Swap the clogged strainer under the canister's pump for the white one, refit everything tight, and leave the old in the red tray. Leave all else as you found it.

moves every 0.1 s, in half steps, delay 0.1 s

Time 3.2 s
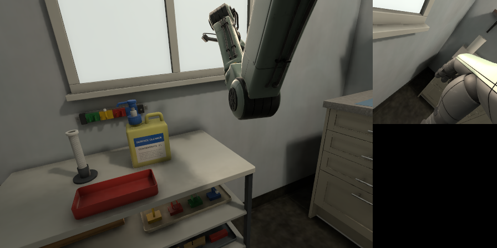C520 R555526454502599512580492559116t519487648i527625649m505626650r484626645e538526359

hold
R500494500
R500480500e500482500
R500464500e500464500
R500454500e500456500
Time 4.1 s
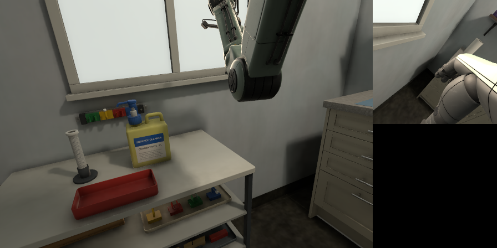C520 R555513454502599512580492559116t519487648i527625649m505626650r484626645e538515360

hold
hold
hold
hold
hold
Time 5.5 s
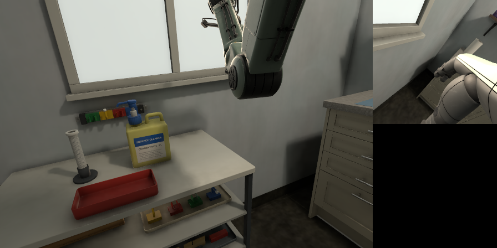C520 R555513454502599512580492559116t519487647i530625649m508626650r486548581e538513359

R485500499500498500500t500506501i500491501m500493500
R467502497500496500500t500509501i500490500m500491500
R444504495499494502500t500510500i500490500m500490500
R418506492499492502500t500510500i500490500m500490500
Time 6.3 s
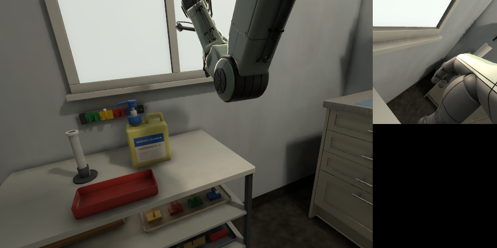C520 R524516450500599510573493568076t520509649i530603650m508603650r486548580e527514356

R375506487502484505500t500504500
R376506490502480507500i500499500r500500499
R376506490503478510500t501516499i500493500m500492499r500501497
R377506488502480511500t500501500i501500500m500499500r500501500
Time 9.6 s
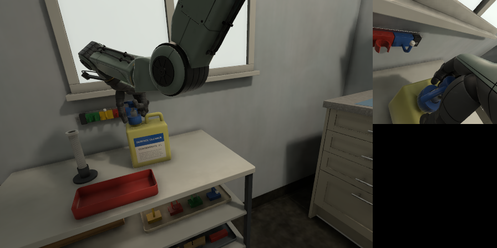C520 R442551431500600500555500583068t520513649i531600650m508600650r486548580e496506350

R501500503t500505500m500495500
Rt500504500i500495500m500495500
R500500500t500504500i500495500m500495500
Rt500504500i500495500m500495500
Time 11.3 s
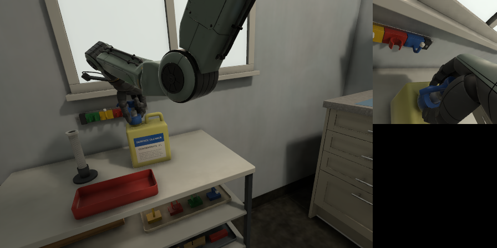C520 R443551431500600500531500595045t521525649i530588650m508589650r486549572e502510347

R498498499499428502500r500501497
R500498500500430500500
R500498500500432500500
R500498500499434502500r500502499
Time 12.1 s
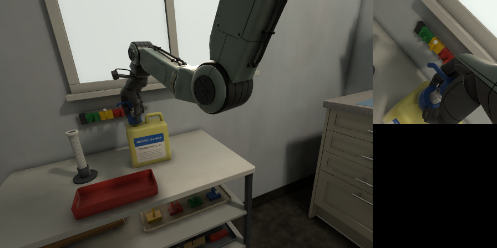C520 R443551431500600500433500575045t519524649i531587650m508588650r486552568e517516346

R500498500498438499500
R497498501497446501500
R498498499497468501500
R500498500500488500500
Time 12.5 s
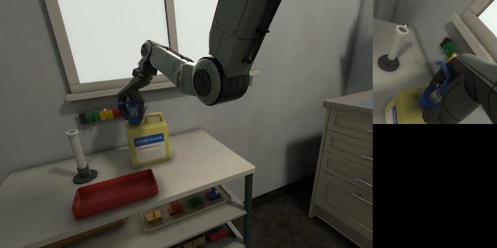C520 R443551431500600500406500535045t520523649i531587650m508588649r486552568e517512354

hold
R498498499
hold
hold
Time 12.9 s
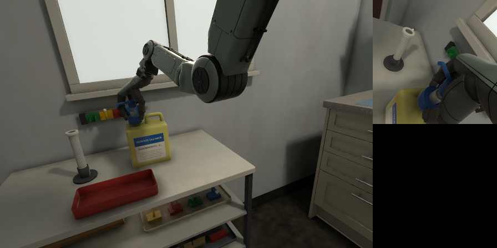C520 R443551431500600500405500533045t519523649i531587650m508588649r486552568e517512355

R498498499498502499500t501517497i499492499m500492498
Rt499500500i500499500m500499500
R498500499500504500500t500499500i500501500m500501500
R500500500
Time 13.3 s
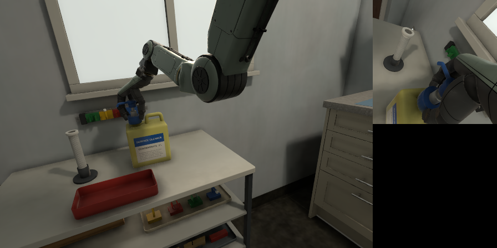C520 R442551431500600500406500533047t519522649i531587650m508588650r486552568e517512355

R501500498500504500500t501501500i500501500m500501500
R501500498500504500500t501500500i500502500m500501500
R500500500500506500500t501496500i500505500m500505500r500500501
R500500500500512500500t501495500i500506500m500507500r500498505
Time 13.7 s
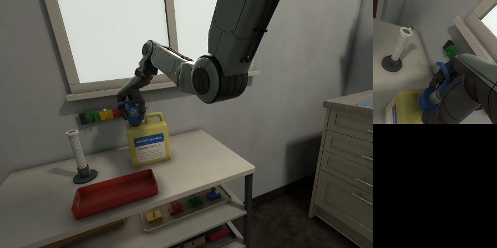C520 R442551431500600500407500536051t519520649i531589650m508590650r486552568e517513354

R501502498501532498500i500505500m500505500r500499506
R503502499501552498500t500499500m500501500r500499506
R500500500500562500500t500501500r500499506
R500500500500564500500r500498505
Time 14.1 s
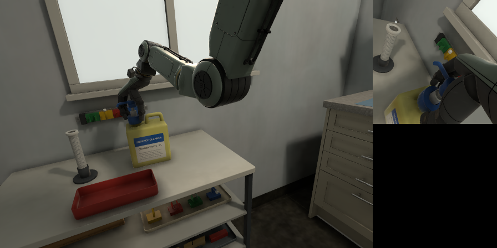C520 R443551431500600500418500557061t520515649i531595650m508596650r486551574e518514350

R500500500500564500500r500498504
R500500500501564498500
R500500500501566498500
R500500500503568499500
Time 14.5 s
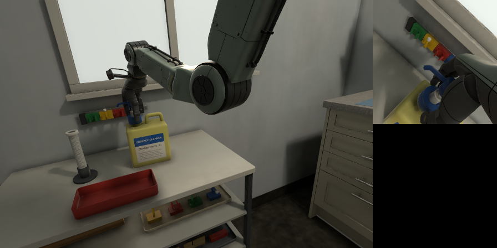C520 R443551431500600499454501589060t520516649i531595650m508595650r486548580e516516345

R500502500501568498500
R498500499501570498500
R498500499501574498500
R500500500501574498500
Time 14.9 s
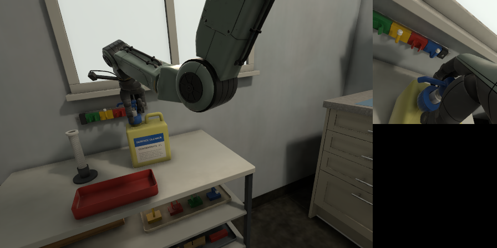C520 R443551431499600500512500599060t520516649i531595650m508595650r486548580e505512346

R500500500498566499500
R500500500498552499500
R500500500499528497500
hold
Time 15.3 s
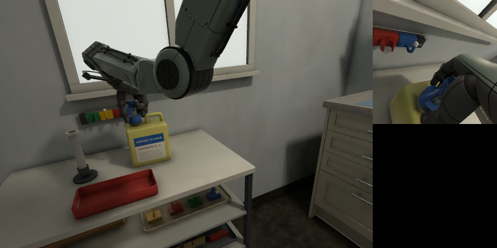C520 R443551432499600500552500586060t520516649i531595650m508595650r486548580e498507350

hold
R500498500500498500500t499501500i500499500m500499500
R500500500500496500500t499504500i500496500m500496500
R500500500500496500500t500505500i500495500m500495500
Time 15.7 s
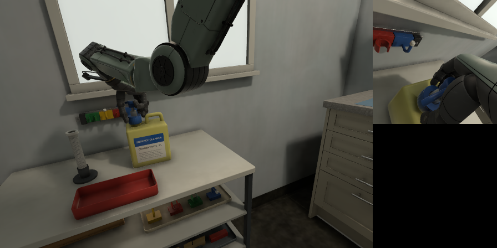C520 R443551432500600500554500584059t520517649i531595650m508595650r486548580e496506351

R500500500500494500500t500505500i500495500m500495500
R500500500500492500500t500504500i500495500m500495500
R502500501500488500500t500499500i500495500m500499500
R500500500500470500500t500503499i500498499m500499499
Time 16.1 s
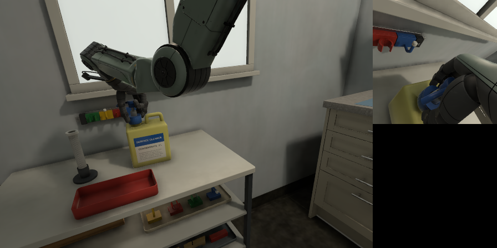C520 R443551432500600500550500587049t520521649i531589650m508589650r486548580e498507350

R500500500500448500500t500510498i499497499m500496499r500501497
R501500498500434500500t501516498i499495499m500494499r500500496
R503498499499430502500i499494499m500493498
R502498501499428502500t500515498i499492499m500492498r500500497
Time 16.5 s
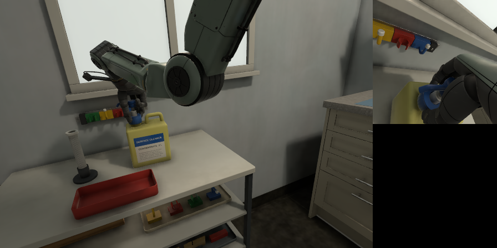C520 R443551431501600500511500599047t520523649i531589650m508589650r486549576e508513345

R501500503499430502500r500500497
R502500501501432503500t499515497r500500497
R500500500501434503500r500501497
R500500500500434500500r500501497
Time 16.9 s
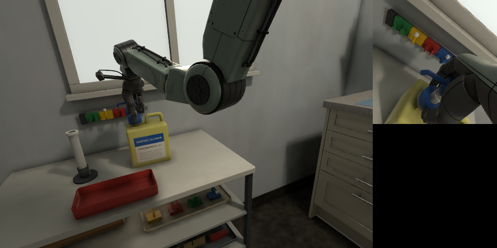C520 R443551431500600500465500594046t521523649i530588650m508588650r486548573e514515344

R501500503500434500500
R501500503499434502500t499515497i500492499r500501497
R502500501497436501500
R501500503497440501500
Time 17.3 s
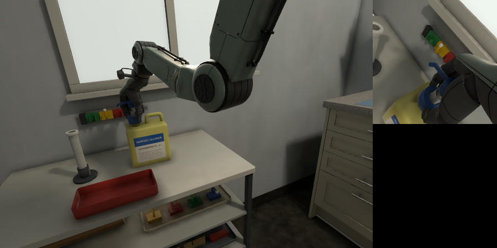C520 R443551431500600501421500561046t520523649i531588650m508588650r486550569e518514350

R499500502499446502500r500502499
R499498502500466500500
hold
hold
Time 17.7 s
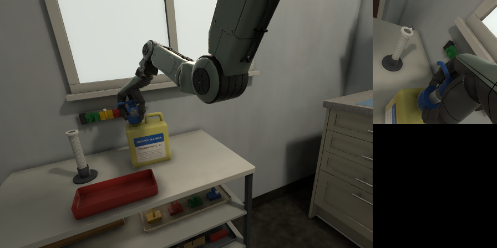C520 R443551431500600501406500533046t520523649i531587650m508588650r486552568e517512354

Rt499512498i499495499m500495499
R501500503498504499500t500504500i500498500m500498500
R501500503500506500500t500499500i500501500m500501500
R500500500500506500500
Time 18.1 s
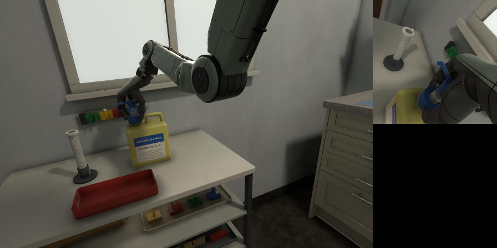C520 R443551432500600500406500534048t520522649i532588650m508589650r486552568e517512355

R500500500500508500500i500501500m500501500
R500500500500512500500t500499500i500501500m500501500
R500500500500532500500t500497500i500503500m500503500
R501500498500552500500t500495500i499507500m500505500r500498503
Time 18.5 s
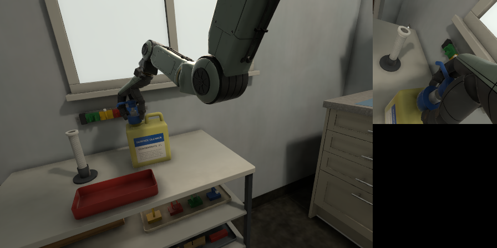C520 R443551432500600500408500540051t520520649i532589650m508590650r486552568e517513353

R501500498500562500500t500496500r500497507
R501500498500564500500t500499500i499503500m500503500r500497508
R498500499500564500500r500499507
R498500499501566498500t500501500r500500505
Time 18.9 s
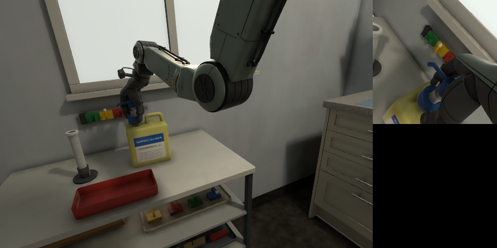C520 R443551432500600500433500575061t520516649i531596650m508595650r486549574e517516347

R500500500501566498500r500500503
R500500500501566498500
R499500497501568498500
R499500497501572498500
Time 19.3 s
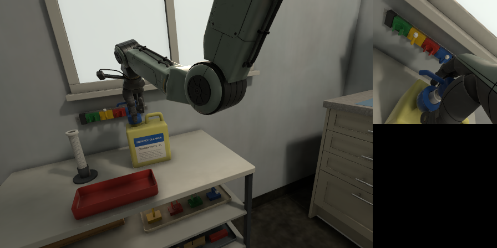C520 R443551432500600500478500597060t520517649i530596650m508595650r486549579e513515344

R500500500500576500500
R500500500500574500500
R500500500499566497500
R498500499499552497500
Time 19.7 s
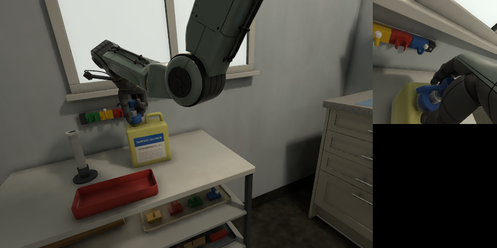C520 R443551432499600500533500594060t520517649i530596650m508595650r486549579e503510347

R500498500499528497500
hold
hold
Rt500501500i500499500m500499500
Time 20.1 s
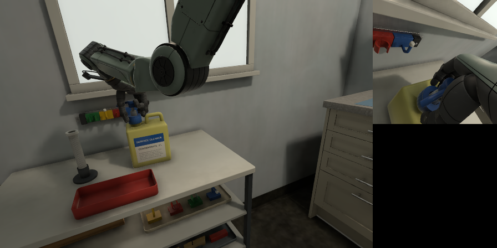C520 R443551432500600500555500584060t520517649i530596650m508595650r486549579e497506350

R498500499500498500500t500504500i500496500m500495500
R498502499500496500500t500505500i500495500
R500502500500494500500t500505500i500495500m500495500
R500500500500492500500t500504500i500494500m500495500
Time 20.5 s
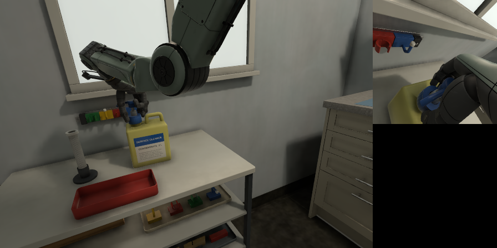C520 R443551431500600500553500585052t520521649i530591650m508591650r486549579e497506350

R500498500500488500500t500499500i500494500m500495500
R500500500500468500500t500502499i500498499m500498499
R501500498500448500500t500509499i500497499m500497499r500500498
R501500498499434502500t500515498i500495499m500495498r500500496
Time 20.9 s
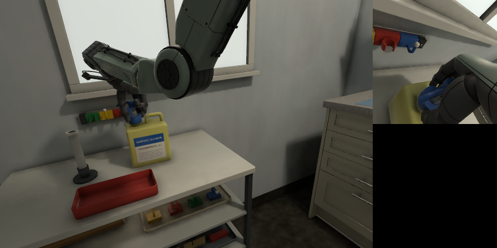C520 R443551432501600500542500591050t520520649i531588650m508588650r486549579e500508349

R500498500499428502500t500516498i499493499m500493498
R500498500502428501500i499491499m500491498r500500497
R502500501502432501500r500500497
R502498501499432502500r500500497
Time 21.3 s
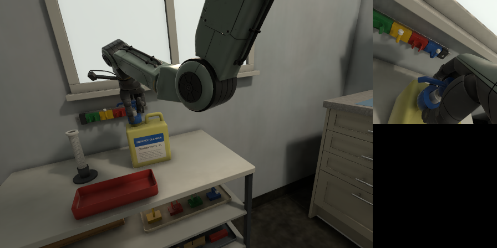C520 R443551432501600500484500599047t520523649i531588650m508589650r486549575e512515344

R500498500499434502500t500516497r500501497
R500500500499434502500r500501497
R502500501499434502500
R502500501499436502500t501516497r500501497
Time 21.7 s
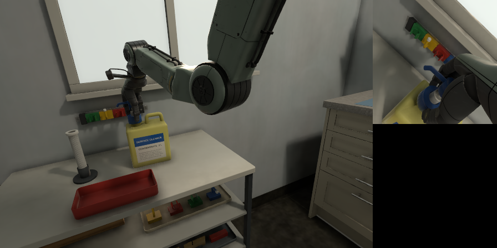C520 R443551432500600500438500578047t520523649i531588650m508588650r486550571e517516346

R500500500500436500500
R500500500498438499500
R500498500498446499500r500501499
R502498501499468502500
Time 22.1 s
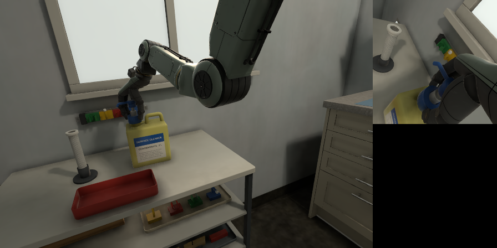C520 R443551432500600500411500546047t520522649i531588650m508588650r486551568e518514352

hold
R500498500500498500500
hold
hold
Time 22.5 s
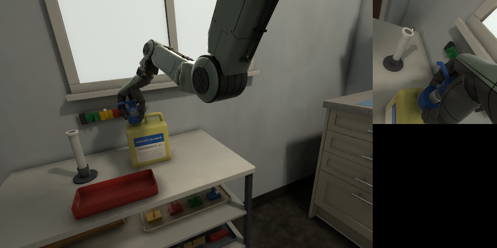C520 R443551432500600500405500533047t520523649i531588650m508588650r486551568e517512355

R500500500500502500500t500512498i499494499m500494498
R500500500500504500500t500504500i500498500m500498500
R500500500500504500500t500499500i500501500m500501500
R500500500500506500500
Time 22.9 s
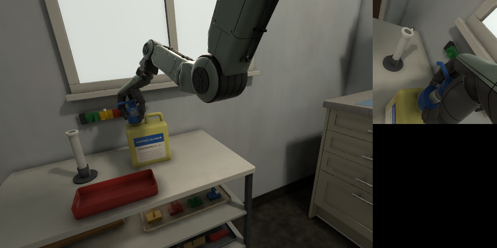C520 R443551432500600500406500534048t520522649i531588650m508589650r486551568e517512355

R502500501500508500500i500501500m500501500
R501500498500512500500t501500500i500501500m500501500
R501500498498532499500t500497500i500503500m500503500
R501500498500552500500t500494500i500506500m500505500r500499503
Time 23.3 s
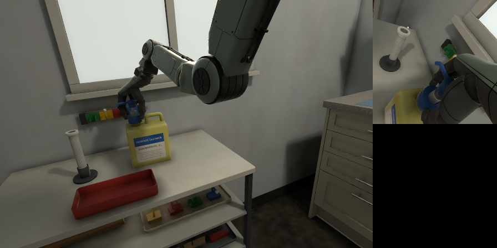C520 R443551432500600500410500543051t520520649i531590650m508591650r486551568e518514352

R500500500500560500500t500496500r500498507
R500500500501564498500t500499500r500497508
R498500499501566498500r500499507
R498502499501566498500r500499505
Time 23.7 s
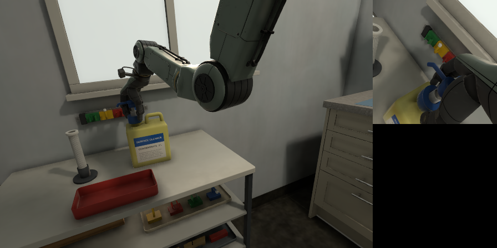C520 R443551432500600499439501579060t520516649i531596650m508595650r486549575e517516346

R500500500503564499500r500500503
R500500500502566501500
R499500497500570500500i500499500r500500501
R498500499499572497500
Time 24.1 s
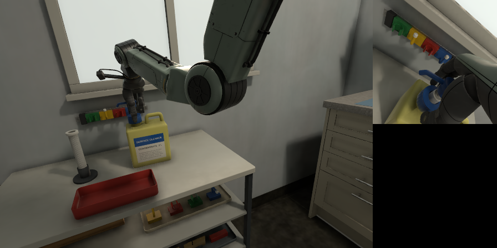C520 R443551432499600500478500598060t520517649i531596650m508595650r486548579e513515344

R497500501501574498500
R498500499501574498500
R500500500499566497500
R500498500499552497500
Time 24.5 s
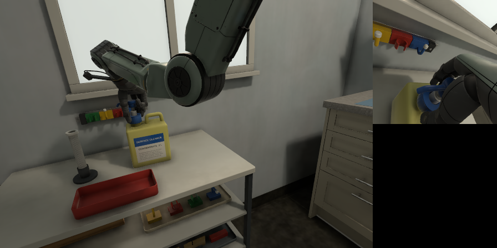C520 R443551432499600500539500592060t520517649i531595650m508595650r486548580e500508349

R500498500498528499500
hold
hold
R501500498501498498500t499501500i500499500m500498500
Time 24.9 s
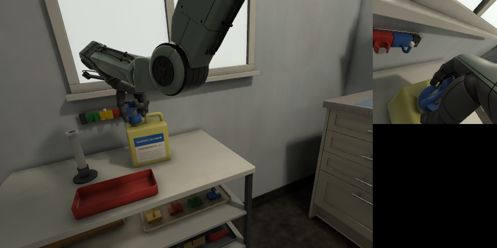C520 R443551432500600500555500583060t520517649i531595650m508595650r486548580e496506351

R500500500501496498500t499504500i500495500m500495500
R500502500500494500500t500505500i500494500m500494500
R500500500499494502500t500505500i500494500m500494500
R500500500500494500500t500504500i500493500m500494500
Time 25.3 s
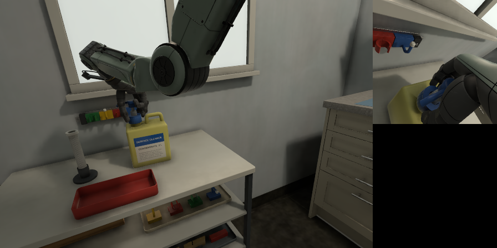C520 R443551432500600500553500585052t519520649i531591650m508591650r486548580e497506350

R500500500500488500500t500501500i500498499m500498499
R501500498500468500500t500507499i499496499m500497498r500500499
R499500497500448500500t501513498i499494499m500495498r500500496
R500500500500434500500t501516497i499492498m500493498
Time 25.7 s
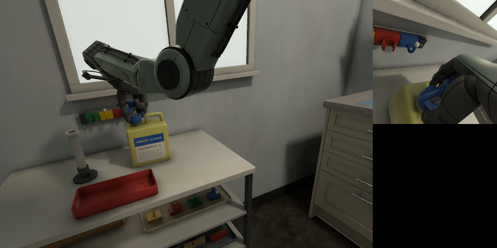C520 R443551432500600500537500593048t520522649i531588650m508588650r486548579e502510347

R500498500500428500500r500500496
R500498500500428500500t500515497i499490498m500491498r500500497
R500498500499430502500r500500497
R500498500499432502500r500501497
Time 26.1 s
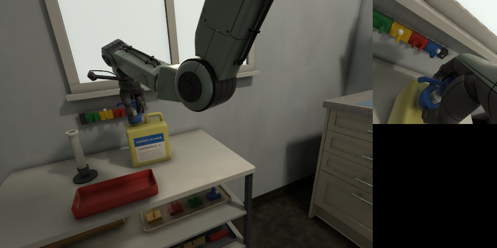C520 R443551432501600500484501599046t520523648i531588650m508588650r486548574e512515344

R501498498499434502500
R501498498499436502500i499491499r500501497
R501498498499436502500
R501498498499434502500r500501497
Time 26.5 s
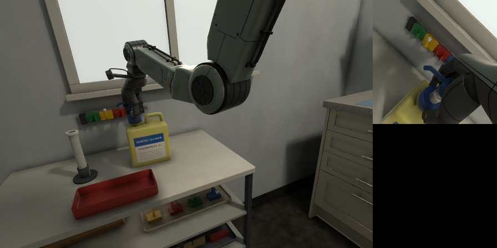C520 R443551432501600500443501582046t520523648i531587650m508588650r486549571e516516345

R503498499500434500500
R502498501498438499500
R500498500498446499500r500502499
R500498500499468502500
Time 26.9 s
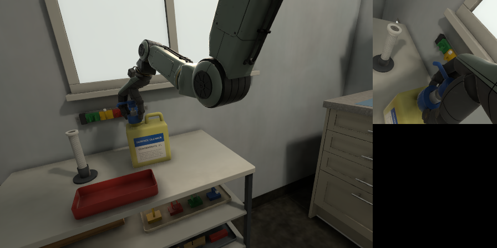C520 R443551432501600501409500541046t519522648i531587650m508587650r486551568e517513354

hold
R503498499
R501498498499500497500
hold
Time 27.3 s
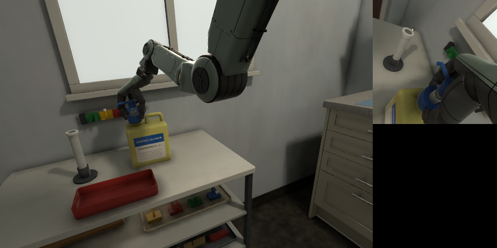C520 R443551432500600500406500533046t519522648i531587650m508587650r486552567e517512355

R503498499500500500500
R503498499t501512499i499493499m500494499
Rt500504500i500498500m500498500
R500500500500502500500t500499500i500500499m500500499
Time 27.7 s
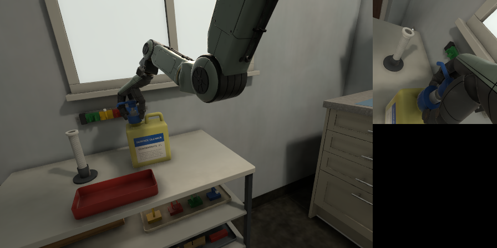C520 R443551432500600500405500533046t519522648i531587650m508588650r486552567e517512355

R500500500500506500500i500501500m500500499
R503500499498506499500t500499500m500501500
R503500499500508500500i500501500m500501500
R500500500501512498500t500497500i500502500m500502500
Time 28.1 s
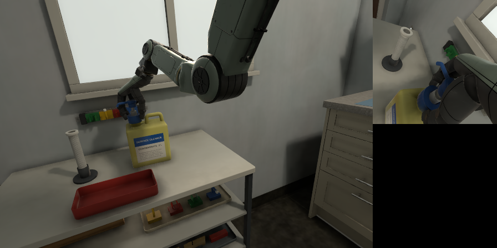C520 R443551431500600500407500535050t519520649i531589650m508590650r486552567e517512354

R500500500501530498500t500495500i499507500m500507500r500498503
R500500500500552500500t500497500m500506500r500497507
R501500498500562500500i500503500m500503500r500497508
R501498498502564501500r500499507
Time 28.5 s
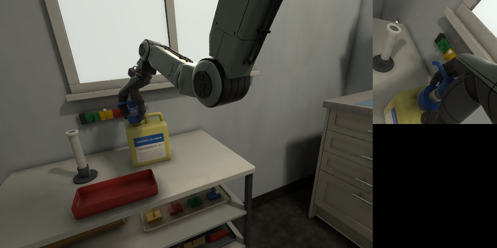C520 R443551432500600500417501556060t519517649i531595650m508596650r486550571e518514350

R498500499502566501500r500499505
R498500499500566500500
R500500500501564498500r500500502
R500500500501566498500
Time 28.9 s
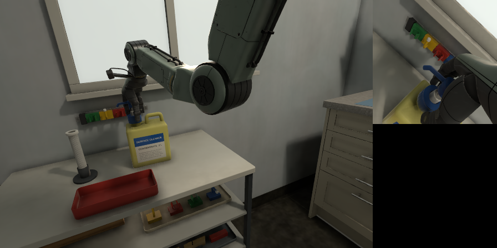C520 R443551431500600500460500592060t519516649i531596650m508596650r487548579e514516344

R498500499501570498500
R498500499501572498500
R500500500501574498500
R500500500501574498500
